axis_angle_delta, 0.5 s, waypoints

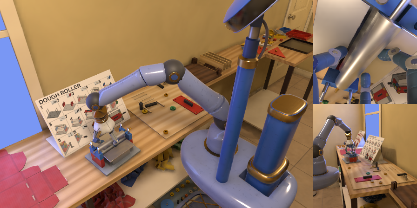R 402 400 94, 7 -17 -98, 99 12 5, 52, tips 0 -40 146, 27 16 146, -27 17 145. Base. Camera -396 796 909, 62 -53 -58, -66 -75 -1

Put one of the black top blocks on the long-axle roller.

position: 0.0 0.0 2.2; gripper: 5.9; thumb: 0.0 0.2 0.0; index: 0.6 0.2 0.1; middle: -0.6 0.2 0.1
base: 0.0 0.0 0.0
